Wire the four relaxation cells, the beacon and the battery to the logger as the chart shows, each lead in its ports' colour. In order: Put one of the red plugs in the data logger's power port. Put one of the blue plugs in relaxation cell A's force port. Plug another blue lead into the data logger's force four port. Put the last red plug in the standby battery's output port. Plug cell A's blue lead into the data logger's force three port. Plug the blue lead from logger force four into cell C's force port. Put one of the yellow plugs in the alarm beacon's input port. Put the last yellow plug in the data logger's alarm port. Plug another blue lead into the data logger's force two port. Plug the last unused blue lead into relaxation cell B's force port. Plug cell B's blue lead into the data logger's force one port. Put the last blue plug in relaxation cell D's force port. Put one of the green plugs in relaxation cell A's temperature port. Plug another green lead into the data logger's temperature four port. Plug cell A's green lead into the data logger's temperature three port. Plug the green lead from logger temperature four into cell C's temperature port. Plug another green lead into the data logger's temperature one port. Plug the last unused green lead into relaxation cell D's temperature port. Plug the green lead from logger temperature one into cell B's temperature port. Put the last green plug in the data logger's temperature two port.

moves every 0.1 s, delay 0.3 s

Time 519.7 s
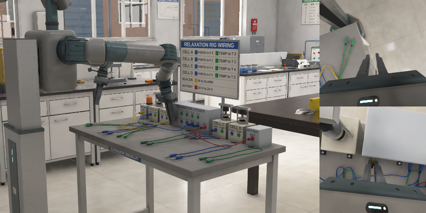C510 R517628864519597515561500421011e507528776 L398611918477597489455500589024e332531946

R500499497
R499499496
hold
hold
hold
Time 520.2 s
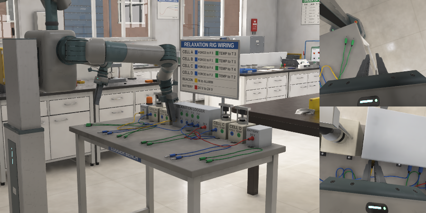C510 R518628865520597515561500421011e507528777 L398611918477597489455500589024e332531946

R499499497500500500512 L499497498
R499498497 L499496498
R498495496 L499493496
R497490496500501500500e500492502 L498492494500499500500
R493482494500502500500 L496491490
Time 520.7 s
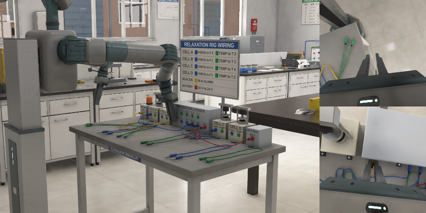C510 R518628865521597516561500421013e507528776 L398611918477597488455500589024e332531946

R488475489500505500500 L493492486500499500500
R481470478500512500500 L491493481500499500500
R473468467500521500500 L489496477500498500500
R466472452500533500500 L488498474
R461478440500544500500 L487501473500498500500
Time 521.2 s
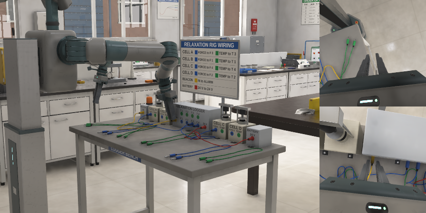C510 R517625863521597516560500420023e508524774 L398609916478597488454500589024e331530946

R460486432500554500500e506515473 L488503473500498500500e499503500
R461492427500562500500e506531470 L488505474500498500500
R464496423500568501500 L488506474500498500500
R466498421499572501500 L488507473499498501500
R466501419499573501500 L488508473499498501500
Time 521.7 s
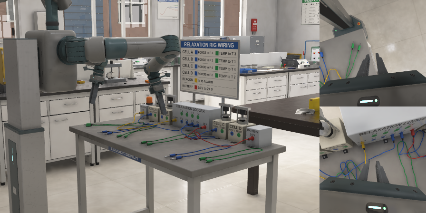C510 R504614845526596505518500402023e510518766 L393608906478597488452500588024e329531946

R466502418499574500500 L488509474499498500500
R468504417499574500500e501517446 L488510474500498500500
R469505416499574500500e498514437 L488511475500498500500
R471507416499574501500e494512424 L489513476500498500500
R472508418499574501500e489509414 L490514477500498500500
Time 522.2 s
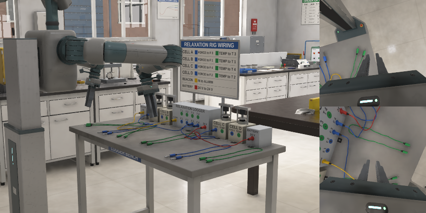C510 R490613814518597483429501429023e512528751 L388612896478597487450500586024e330533945

R474509424499571501500 L491515480500498500500
R477510431499566501500 L492514483
R481512443499557501500 L494513488
R485513455499547501500 L495512492500499500500
R490512469499534500500 L497510496
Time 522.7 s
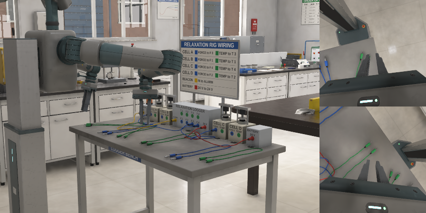C510 R480616785497597475401500513023e510533720 L384617888478597486448500585024e331537945

R494511481499523500500 L498507498
R497507491500513500500
hold
hold
R499500499500501500500
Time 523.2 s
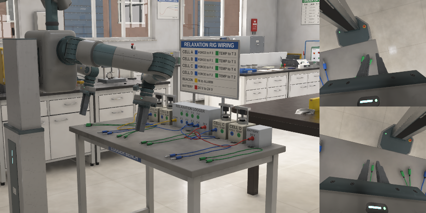C510 R473621765481597483435500576023e501535695 L382622884478597486446500584024e331541944

hold
hold
B500497500
B500489501
B500477502
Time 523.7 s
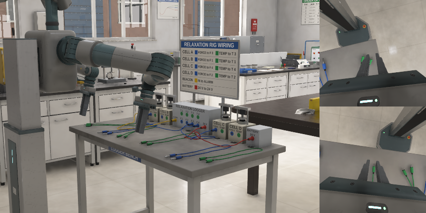C510 R473622764479597484439500579023e500535693 L382622884478597486446500584024e331541944

B499464502
B499453502
B499444502
B499439503
R499499500 B499436504
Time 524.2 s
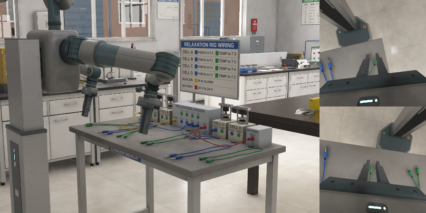C510 R480622755480597484439501579023e505535686 L388623875479597486446501584024e336541937

B499437504
B499440503
B499447502
B500455502
B500466502
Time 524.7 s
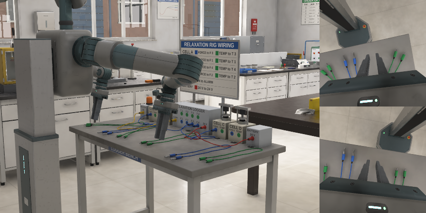C510 R500622729480597484438500578023e526535662 L407622848478597486445500583024e353541910

B500478501
hold
hold
hold
hold
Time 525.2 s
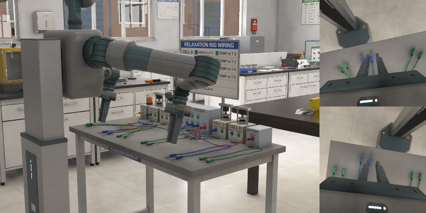C510 R511622715479597484437500578023e539535646 L418622832478597486444500583024e365541893

hold
hold
hold
hold
hold
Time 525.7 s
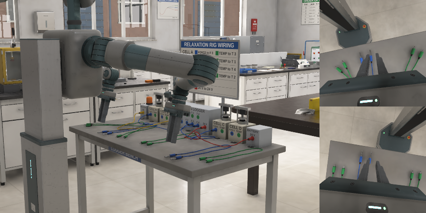C510 R511622715480597484437500578023e539535645 L418622833479597486444500583024e365541893

R500509498500501500500 L503509500500501500500
R502519496500503500500 L508519499500502500500
R503527493500504500500 L512527499500503500500
R504529493500504500500 L513529500500503500500
R503528495 L509528500
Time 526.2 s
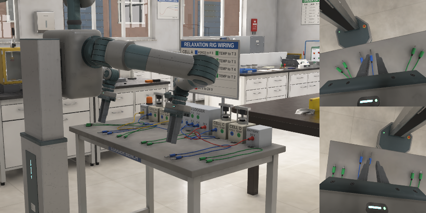C510 R511623715480597484438500578023e539535645 L418623833479597486444500583024e365541892

R501525497500502499500 L505525500
R499519499 L501519500
R499512500 L499513500
R499506500
R499502500501500500500
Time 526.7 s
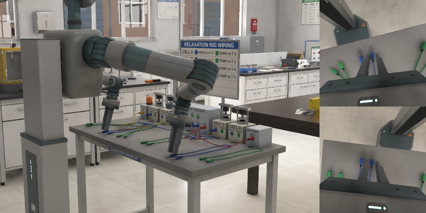C510 R513635713479596484441500581023e538539645 L422635833477596486447500585024e371548891

hold
R500500500500500500477 L499501499500500499477
R500499500500500500500
R499499500 L499501500500500500500
hold
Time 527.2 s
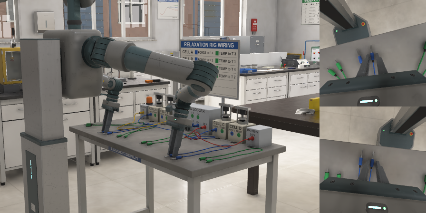C510 R512637713479597485442500581020e538541645 L422637833478597486447500585023e371549891

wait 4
R499499501
hold
hold
hold
R499495501 L499498499
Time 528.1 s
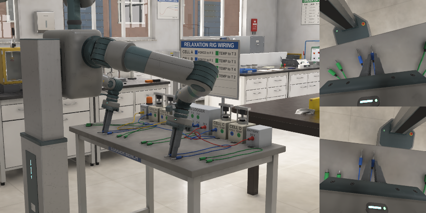C510 R512637713479597485442500581011e538541645 L422637833478597486447500585011e371549891

R499491502500499500500 L500494500500501500500
R499483508500495500500 L501488501500505500500
R498477516500489500500 L504481503500511500500
R497473530500480500500e518495539 L510475508500520500500e520485503
R498473543500470500500e524496559 L517472513500529500500e529480503
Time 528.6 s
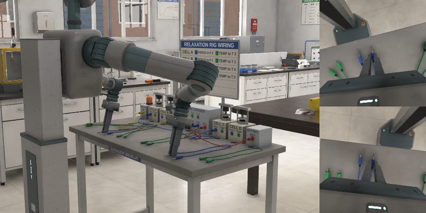C510 R513636714479597485441500581011e538541645 L422636833478597486448500585011e371549891

R498474558500458500500e527497582 L526471520500539500500
R499477570499449500500e526498598 L534473526500549500500
R498480579500440499500e520496610 L541476531500557500500
R498483585500435499500 L545481534501563500500
R499487588500432499500 L547485536501566500500
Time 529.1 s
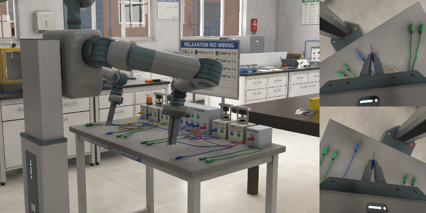C510 R512626729486597479416499554011e545539661 L429627838475597495481500598011e378543892

R499490589500430500500 L548489536501567500500
R499493589500430500500 L549493537501567500500e524481497
R501495590501429500500 L549496537500568500500
R502498590501429500500e482486571 L550500536500568499500
R503501590501429500500e481484562 L550503536500568499500
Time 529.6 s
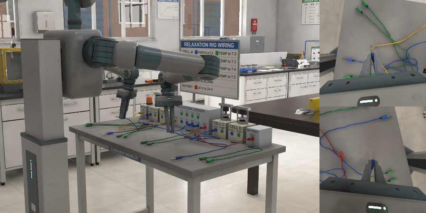C510 R512620763508596475406499466011e549537705 L447620852480597516563501578011e394536891

R505503588501430500500 L549505536501567499500
R507505587502432500500 L548508535501566499500
R510508585502435500500 L547510534501562499500
R514511582502440500500 L546512533501558499500e498495501
R518513574502448500500 L542512530500550499500
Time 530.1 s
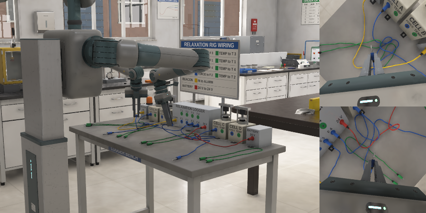C510 R513620796524597490466499406011e542531735 L465621865498597525600501505011e397529891

R521514565502457500500 L538511527500542499500
R523512550502468499500 L531509522500531499500
R524510538502478499500 L525506518501521499500
R522506524502487499500 L518503513501512499500
R517503514501494500500 L512501508
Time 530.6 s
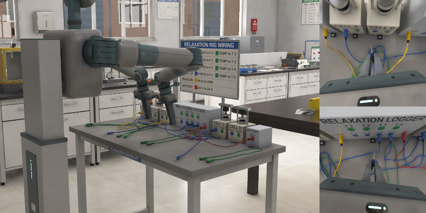C510 R519626830522597511548499412011e535531748 L484627879517597518572500430011e397528891

R510501507 L507500504
R505500502
hold
hold
hold
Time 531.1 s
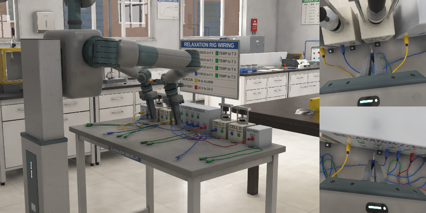C510 R526628839521597515561500421011e533533751 L491628884521597516561500421011e400529890

hold
hold
R501499498 L500498498
R501499497 L501498497
hold
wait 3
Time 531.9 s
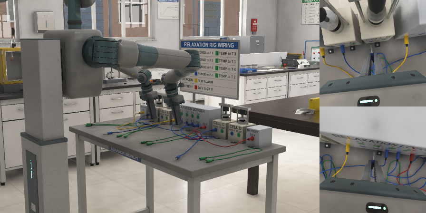C510 R526628839521597516561500421011e533533751 L491628884521597516561500421011e400529890

R504499502 L503498502
R508499504 L507498505
R510499505 L510498506
R510500505 L510499506
R511499506 L511499507
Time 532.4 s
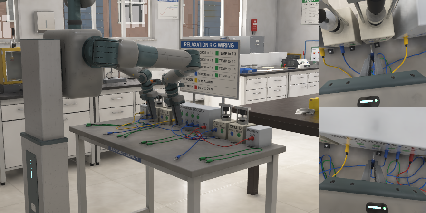C510 R527628839521597516561500421011e533533751 L491628884521597516561500421011e400529890

R512499508 L512498508
R515498509 L513497511
R515498510 L514498511
R516498510 L515498512
R515498510 L514498511
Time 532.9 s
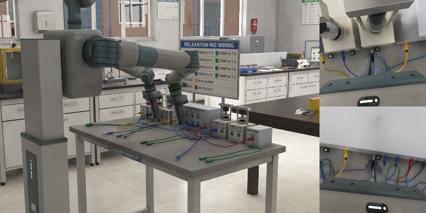C510 R531628842519597515561500421011e532534752 L496628887520597515561500421011e404529889

R515498509 L513498511
R513498508 L511498509
R507498504 L505498505
R500498498 L498498499
R498498496 L496498498
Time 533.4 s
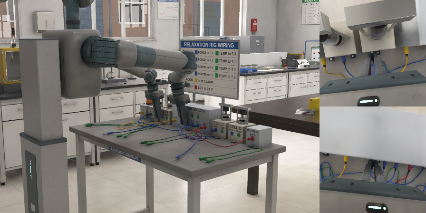C510 R534628845519597514561500421011e529536755 L499628890520597515561500421011e408530887

hold
hold
hold
hold
R499497497500500500512 L498497499500500500512
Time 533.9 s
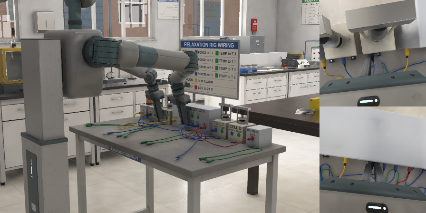C510 R535629845520597516561500421011e531535754 L500628890521597515561500421011e407530888

hold
hold
L499498498
R500498499 L499498498
R499495498 L499496498
R496488495500501500500 L497491497501499500500
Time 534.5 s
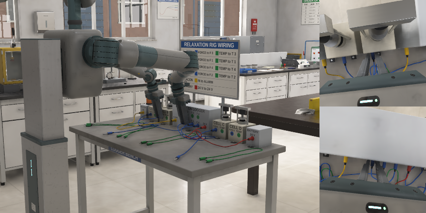C510 R534628845520597516561500421023e531534754 L499628890521597515561499421023e406530888

R492479491500502500500 L495485495501498500500
R487472483500506500500 L490479491500494500500
R482469472500512500500 L485474487500488500500e494484503
R478471458500520500500 L479473481500480500500
R476477441500528500500 L471474474500472500500
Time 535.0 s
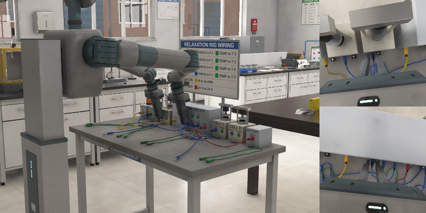C510 R534625844520597515561500421023e532533753 L498626890521596516561500421023e405528888

R477483427500537500500 L463479468500464501500
R478490415500545500500 L457484462500456501500
R482495409500552500500e518497463 L455489458500448501500
R485499406499558501500e517503461 L453494456500443500500
R488502404499561501500e517506457 L453498455500440500500
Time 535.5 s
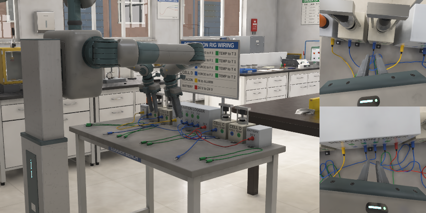C510 R525615827524596510536500407023e538525744 L489616882516596521581499442023e401522890

R490504403499563501500 L453501455500438500500
R492505403499563501500 L453503454499438501500e510515496
R494505403499563501500 L453504454499438501500e507513497
R495507403498563501500 L453505453499438501500
R496508403498563501500 L453508453500437501500
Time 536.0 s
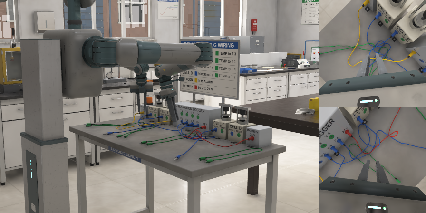C510 R520614791524597491461501408023e545525727 L471614866497597526599499514023e403524890

R496508404498564501500 L454508454500437501500
R497509405499564500500 L454509454500437501500
R498510407499563500500e489507395 L455511455499438501500
R499511410499561500500e480503393 L457512456499439501500
R499511417499558501500e473498398 L460513460499442501500
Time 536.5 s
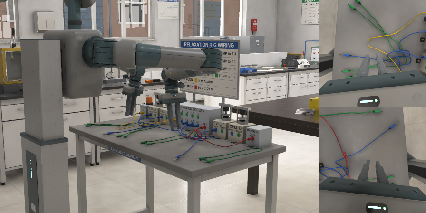C510 R518617753507597476404500471023e551530696 L453617847479597514553499585023e402530889

R500511427499553501500 L466513464500447500500
R500512440499545500500 L472514471500455500500e471516503
R501512452499537500500 L478514477500463500500
R501511465500528500500 L484513485499472501500
R500511477500519500500 L490511491499480500500
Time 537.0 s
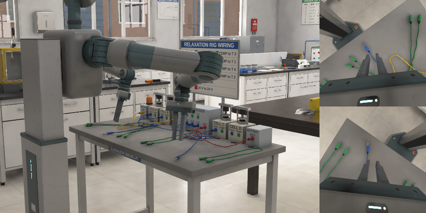C510 R518622718487597478414500551023e543532653 L437622831475597493474500597023e391539891

R500508487500512500500 L495508496500488500500
L497504498500494500500
hold
L499500499500499500500
hold
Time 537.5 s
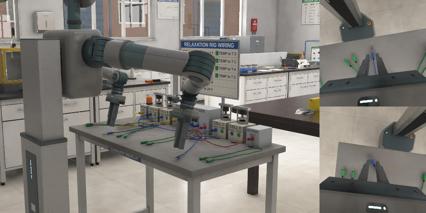C510 R519626705479597485439499579023e534531635 L431626824480597485440500580023e383544891

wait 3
R498499501 L499500501
R498499502 L498500502
hold
R498499501
hold
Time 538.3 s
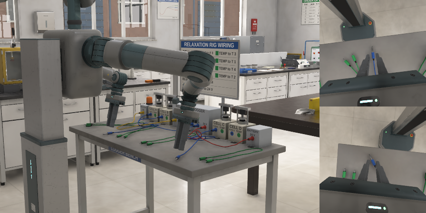C510 R519627704479597485442500582023e534531634 L431627824480597484437500578023e383544891

hold
R499502501500491500500
R498505502500482500500
R498508503500470499500
R498509503500463499500 L499501500
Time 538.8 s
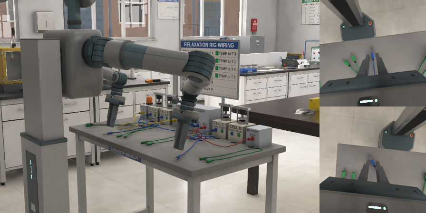C510 R519627704479597485442500582023e534531635 L430627824480597484437500578023e382544891

R498509504500462499500 L500509499500502500500
R498510503500467500500e511505522 L500518498500503500500
R498514502500478500500 L500524498500503500500
R499518501 L499525499
R498516500 L499519500
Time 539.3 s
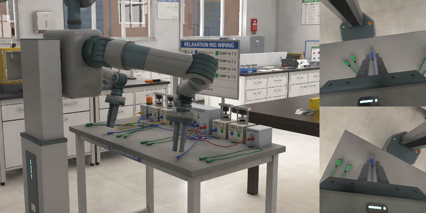C510 R518631706487597478413500550023e537534641 L430629824480597484438500579023e383544891

R499511500500499500477 L499513500500500499477
R498506499
R499502500
hold
hold
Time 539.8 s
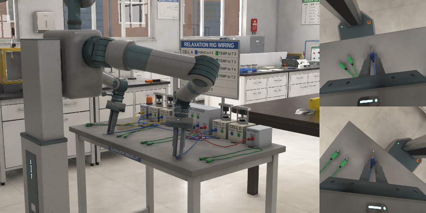C510 R518636706490597476407500537011e539536646 L431637824479597484440500580012e384549890

R499502499500500500500
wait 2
R499499500 L499499500
R500495500500499500500 L500495500500501500500
R501488502500496500500 L502488500500505500500
R504481505500491500500 L507480501500511500500e516486501
R508474510500484500500 L515474502500520500500e529481500
R514471517500476500500 L524472503500530500500
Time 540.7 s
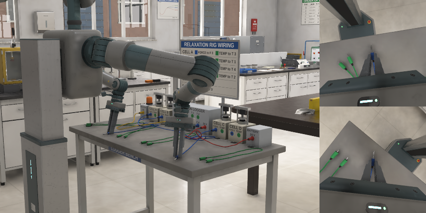C510 R518636706490597476407500537011e539536646 L431637824480597484440500580011e383550890

R522471526500466500500 L536472506500541500500
R529472534500458500500 L546473507500551500500
R534476540500451500500e516486540 L555477509501559500500
R538480544500446499500e515485541 L559480510501564500500
R539485546500444499500e513486538 L562485511501567500500
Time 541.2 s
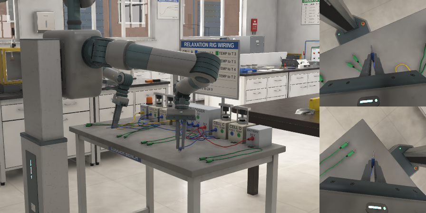C510 R522627711496597475401500513011e542533650 L438627825476597491466501594011e395543889

R540489548500443499500e511487534 L563489511500569500500
R541493548500442499500 L564493512500570500500e547478477
R542496549500442499500 L565496512500570499500
R542499549500442499500 L565499514500570499500
R541502548500442500500 L564502514500570499500
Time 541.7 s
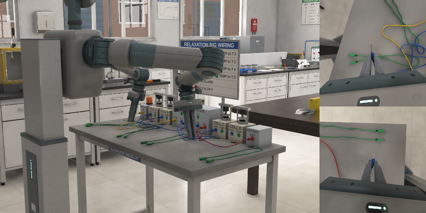C510 R537620728514597479417499444011e547527665 L461620829477597513550501586011e420535881

R542505547501441499500 L564505515500570499500
R542507547501442499500 L563508517500569499500
R542510545501445499500 L561511518500566499500e506494496
R541512543501450499500 L558512520500561498500
R538513538501458499500 L551513521500552498500
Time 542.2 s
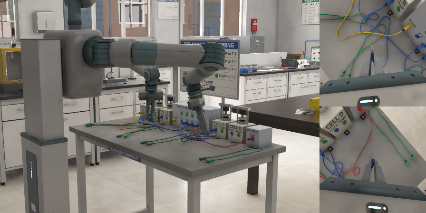C510 R555620748525597495483499401011e549524673 L488620835497597525600501507011e432528875

R534512533501465499500 L544512521500542498500
R528509527501475500500 L535510519500530499500
R523506521501483500500 L527507517500520499500
R516503514 L519504513500512499500
R511501509500495499500e501501512 L512502510
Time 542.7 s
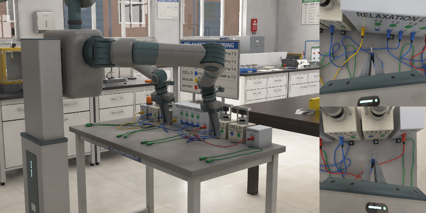C510 R571625764522597512548500412011e550525679 L510625842516597519575500433011e434527874

R505500505500498499500e501500510
R502499503
hold
hold
hold
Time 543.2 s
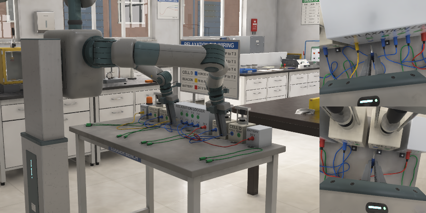C510 R578627770520597516561500421011e551526683 L519628847520597515561500421011e435528873

hold
R504499502 L503499503
R508499504 L507499506
R510499506 L509499507
R509499507 L508499507
R510499508 L509499508
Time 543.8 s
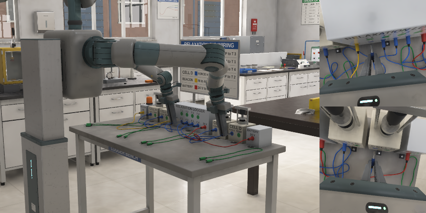C510 R579627771521597516561500421011e551525684 L520628848521597516561500421011e435529873

R511499509 L510499509
R513499510 L512499512
R514499511 L513499512
R515499512 L515499513
R515499511 L514499513501499499500
